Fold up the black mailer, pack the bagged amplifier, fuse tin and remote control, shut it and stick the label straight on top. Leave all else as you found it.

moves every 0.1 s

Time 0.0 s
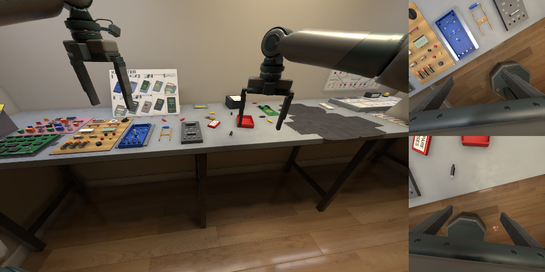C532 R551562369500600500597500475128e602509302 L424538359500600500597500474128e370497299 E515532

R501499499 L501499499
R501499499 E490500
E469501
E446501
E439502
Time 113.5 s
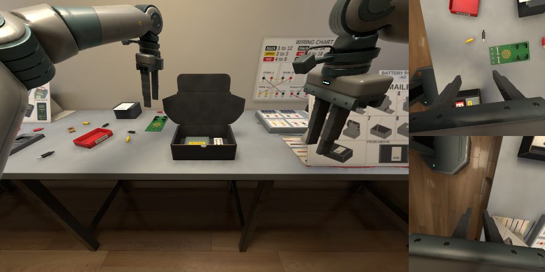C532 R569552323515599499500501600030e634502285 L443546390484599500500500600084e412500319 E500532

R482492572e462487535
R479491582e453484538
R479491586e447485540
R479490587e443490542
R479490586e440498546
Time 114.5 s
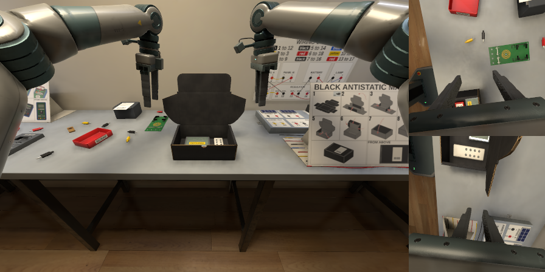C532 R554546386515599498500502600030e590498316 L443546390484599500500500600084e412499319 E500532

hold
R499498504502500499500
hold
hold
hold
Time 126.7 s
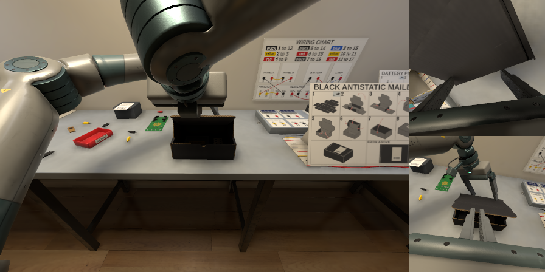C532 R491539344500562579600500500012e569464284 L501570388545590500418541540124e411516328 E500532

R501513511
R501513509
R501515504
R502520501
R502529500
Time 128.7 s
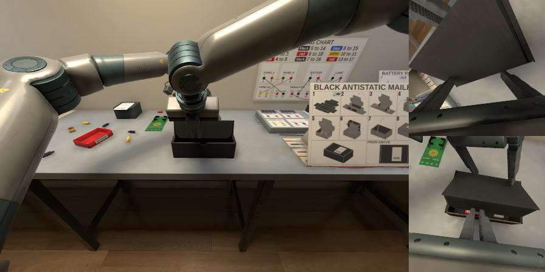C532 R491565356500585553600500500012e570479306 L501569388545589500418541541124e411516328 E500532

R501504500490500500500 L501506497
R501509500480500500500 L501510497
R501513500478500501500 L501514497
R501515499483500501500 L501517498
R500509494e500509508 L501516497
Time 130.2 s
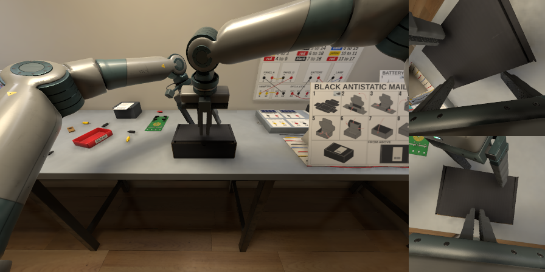C532 R499565359500595530600500500012e579487311 L501571389544590499418540541124e412517328 E500532

R501520500 L500465500
R500514500 L500477499
R500509500
R500505500
hold
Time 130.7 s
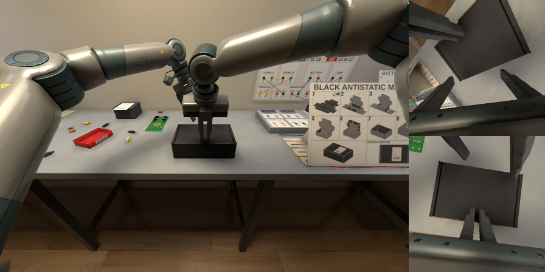C532 R499571360500595531600500500012e579489314 L501562390544590500418540541124e414513328 E500532

L500499499
hold
hold
R504485502499500501518 L483499504504503503460
R509471507497499504500 L465500509508507507460
R523463519492498510500 L442499516514511512460e479493490
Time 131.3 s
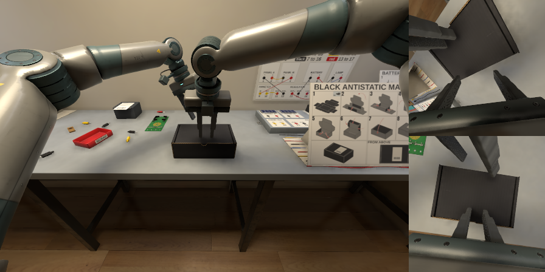C532 R501566361497596529600502501030e581489313 L494563391540592503418534546079e412513327 E500532

R537466531486497517500 L428498520517514515460e474491487
R549475542482497522500 L418498524519516517460e467492484
R553484545481497524500 L415499525520517518484e464495483
R546492539483497521500 L413498525520518518500e462498482
R535498529487497516500 L413497525520518518500e461500481
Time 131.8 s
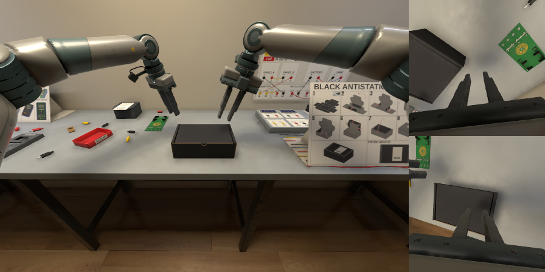C532 R519558377468595504595532501030e601505316 L460562402520595522428499570034e397510319 E500532

R520500517493498510500 L412495525520518518500
L413495525520517518500
L413496525520517519500
L415495525521517519500
L415495525521517518500e459514476
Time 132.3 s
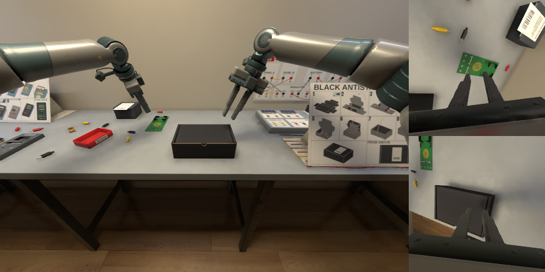C532 R523558381462593500593538500030e604511318 L424561413504589546453461579034e380512310 E500532

R501499499 L416494525521517518500e459517474
L416494526520517518500e461520474
L418494525520517518500e462524474
L419496525520517518500e465527477
L425500524519516517500
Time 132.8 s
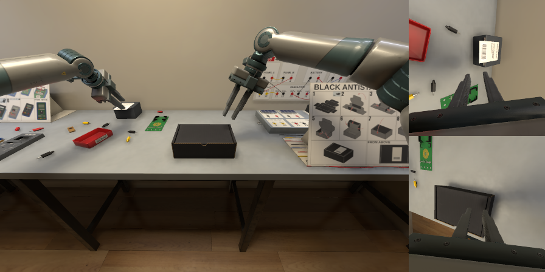C532 R523558381462593500593538500030e604511318 L389559424499572569486431571034e363520298 E500532

L445509522514512512500
L468518517509507507500
L488516511
hold
L500501501501500501500
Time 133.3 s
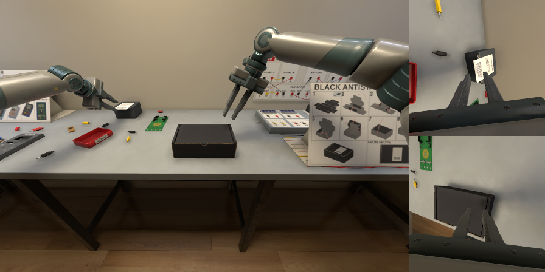C532 R523558381462593500593538500030e605511318 L378564430499564577499423564034e357529295 E500532

hold
hold
hold
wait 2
L503498499
hold
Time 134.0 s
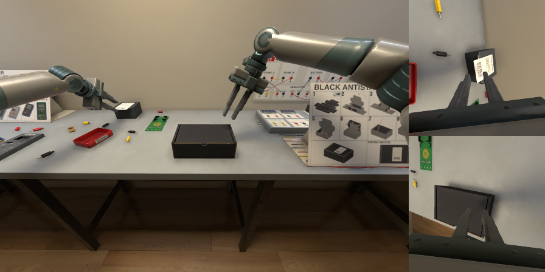C532 R523558381463593500593538500030e604511318 L378565430499564577499423564034e357529296 E500532

hold
hold
hold
L500510506
L499520515
L499522525
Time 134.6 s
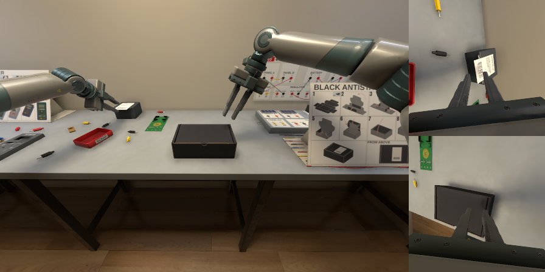C532 R523558381462593500593538500030e604511319 L378567432499564577499423564034e358530298 E500532

L499513530
L500498525
L501487516
R502499498 L501485507
hold
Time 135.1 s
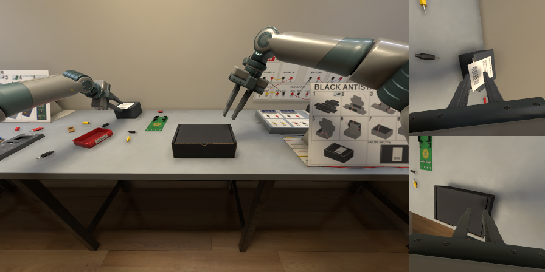C532 R523558381463593500593537500030e605511318 L377568441499564576499424564034e364531305 E500532

hold
hold
hold
hold
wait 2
L500498499
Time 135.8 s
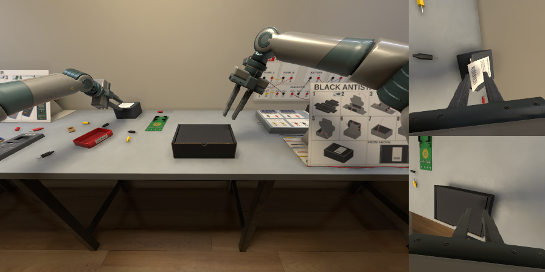C532 R523558381462593500593538500030e605511318 L377568441499564577499423564034e365531305 E500532

hold
hold
hold
L501499498500500500466
hold
